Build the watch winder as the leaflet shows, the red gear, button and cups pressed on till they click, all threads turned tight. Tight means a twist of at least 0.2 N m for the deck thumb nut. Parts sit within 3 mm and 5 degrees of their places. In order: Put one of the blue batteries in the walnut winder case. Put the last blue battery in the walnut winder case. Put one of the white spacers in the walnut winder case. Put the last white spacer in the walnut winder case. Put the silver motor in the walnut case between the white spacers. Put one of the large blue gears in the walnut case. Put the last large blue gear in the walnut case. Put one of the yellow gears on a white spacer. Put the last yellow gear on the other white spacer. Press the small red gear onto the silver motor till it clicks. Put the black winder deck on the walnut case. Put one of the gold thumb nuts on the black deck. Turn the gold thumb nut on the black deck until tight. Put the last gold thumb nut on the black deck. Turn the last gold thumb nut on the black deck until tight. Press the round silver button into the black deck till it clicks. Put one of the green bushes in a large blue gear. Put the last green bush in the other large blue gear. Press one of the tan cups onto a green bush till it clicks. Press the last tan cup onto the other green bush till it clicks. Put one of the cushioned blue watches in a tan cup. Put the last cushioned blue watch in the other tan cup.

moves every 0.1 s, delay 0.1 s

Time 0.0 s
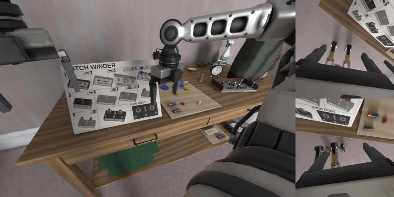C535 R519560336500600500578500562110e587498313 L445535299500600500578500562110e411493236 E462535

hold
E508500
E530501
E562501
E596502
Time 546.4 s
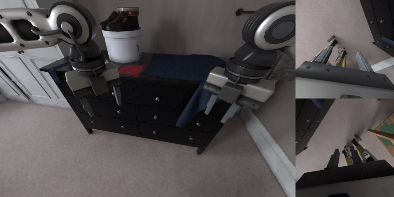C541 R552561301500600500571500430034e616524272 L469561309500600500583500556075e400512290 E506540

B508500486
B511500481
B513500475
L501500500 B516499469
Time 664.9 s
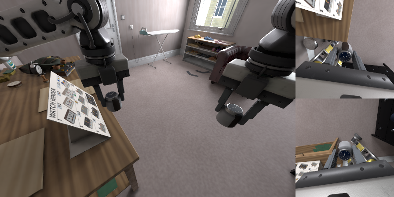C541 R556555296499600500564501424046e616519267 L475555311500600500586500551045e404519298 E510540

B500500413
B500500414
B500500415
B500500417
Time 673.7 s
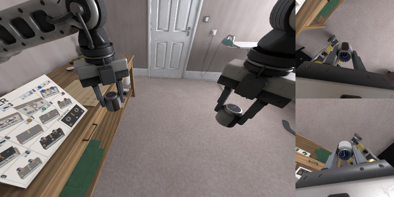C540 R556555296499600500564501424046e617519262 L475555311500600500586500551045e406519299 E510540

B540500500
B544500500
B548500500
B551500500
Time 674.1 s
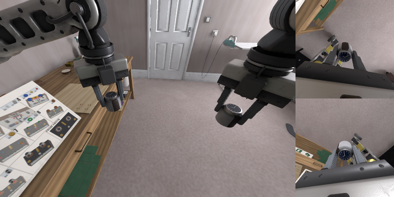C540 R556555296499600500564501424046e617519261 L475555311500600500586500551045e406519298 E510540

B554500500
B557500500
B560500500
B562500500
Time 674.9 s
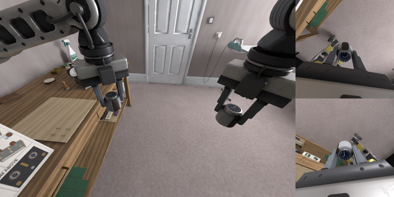C541 R556555296499600500564501424046e617519260 L475555311500600500586500551045e405519297 E510540

B572500500
B573500500
B575500500
B576500500
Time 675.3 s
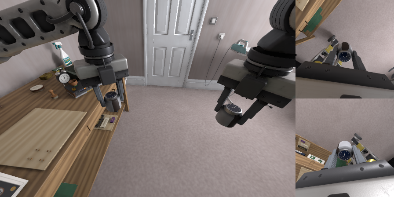C541 R556555296499600500564501424046e617519260 L475555311500600500586500551045e405519297 E510540

B576500500
B576500500
B576500500
B576500500
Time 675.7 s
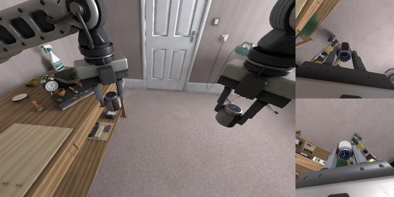C540 R556555296499600500564501424046e617519260 L475555311500600500586500551045e405519297 E510540

B576500500
B576500500
B575500500
B573500499
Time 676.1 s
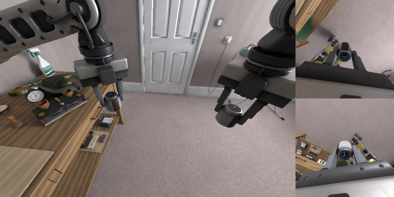C541 R556555296499600500564500424046e617519260 L475555311500600500586500551045e405519297 E510540

B572500499
B570500500
B569500500
B567500500
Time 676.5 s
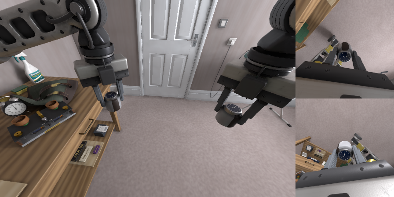C541 R556555296499600500564500424046e617519260 L475555311500600500586500551045e405519297 E510540

B565500500
B562500500
B560500500
B557500500
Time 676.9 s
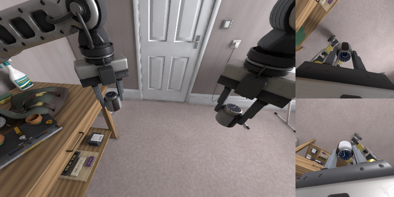C541 R556555296499600500564500424046e617519260 L475555311500600500586500551045e406519297 E510540

B554500500
B551500500
B548500500
B544500500
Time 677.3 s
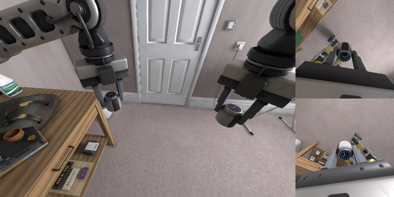C541 R556555296499600500564500424046e617519261 L475555311500600500586500551045e406519298 E510540

B540500500
B537500500
B533500500
B529500500
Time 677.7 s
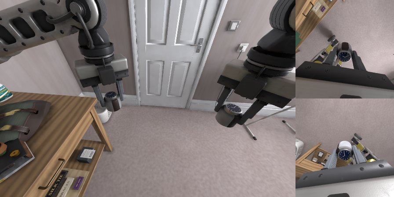C541 R556555296499600500564500424046e617519262 L475555311500600500586500551045e406519299 E510540

B525500500
B521500500
B517500500
B513500500
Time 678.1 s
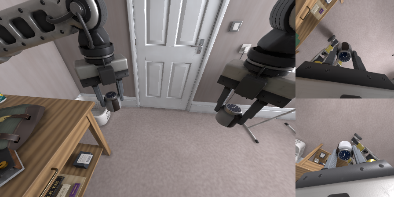C541 R556555296499600500564500424046e617519263 L475555311500600500586500551045e406519299 E510540

B509500500
hold
B501500502
B501500507
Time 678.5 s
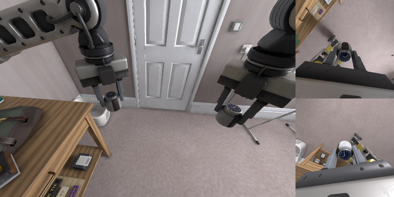C541 R556555296499600500564500424046e618519263 L475555311500600500586500551045e406519300 E510540

B502500514
B503500522
L499500500 B503500529
B504500536
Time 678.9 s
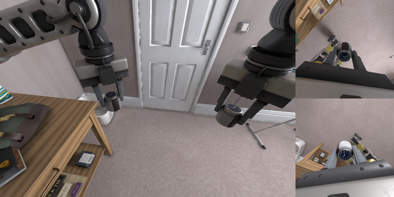C541 R556555296499600500564501424046e618519262 L475555311500600500586500551045e407519301 E510540

B504500543
B505500550
B506500556
R499499500 B507501561
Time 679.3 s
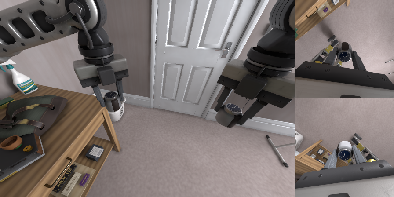C540 R556555296499600500564500424046e618519261 L475555311500600500586500551045e407519302 E510540

B507501565
L499499500 B507500570
R500500500 B507500574
B508501577
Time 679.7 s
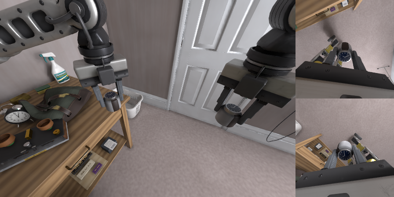C541 R556554296499600500564500424046e619519260 L475555311500600500586500551045e408519303 E510540

L499500500 B508501580
B509501582
B509500584
R500499500 B509500584
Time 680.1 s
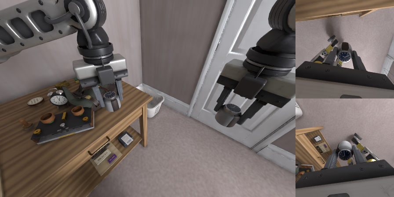C540 R556555297499600500564500424046e619519260 L475555311500600500586500551045e408519303 E510540

B508501585
B508501584
B509501583
B509500581
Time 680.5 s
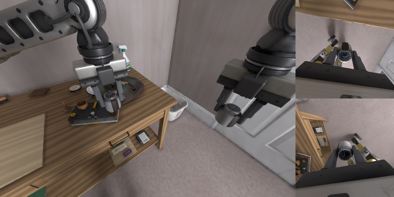C541 R556554297499600500564500424046e619519260 L475555311500600500586500551045e408519303 E510540

B508501579
B507501575
B507501571
B507500567
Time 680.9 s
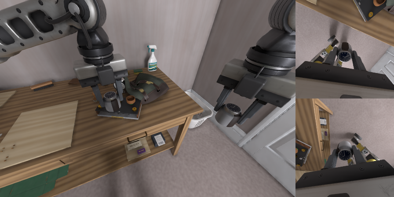C541 R556554297500600500564500424046e619519260 L475555311500600500586500551045e408519302 E510540

B507500563
B506500558
B505500552
B505500546
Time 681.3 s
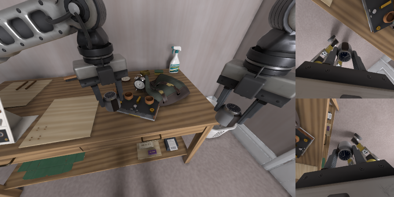C541 R556555297499600500564500424046e618519261 L475555311500600500586500551045e407519302 E510540

L501499499 B504500539
L501500500 B503500532
R501500499 B503500525
B502500518
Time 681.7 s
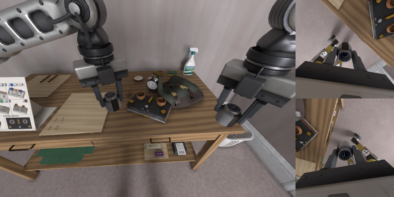C541 R556555297499600500564500424046e618519263 L475555311500600500586500550045e407519301 E510540

L501499500 B501500511
L501499500
R500499499
hold
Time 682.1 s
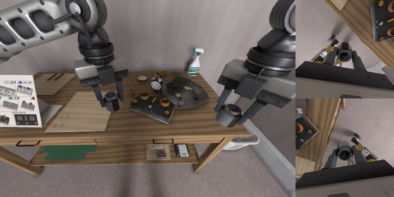C540 R556555296499600500564500424046e618519264 L475555311500600500586500551045e406519301 E510540

hold
hold
B506500499
B518500496
B534500493
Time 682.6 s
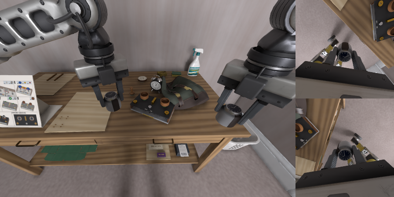C540 R556554296499600500564501424046e618519264 L475555311500600500586500550045e406519301 E510540

B547500490
B555499489
B556499488
B551499489
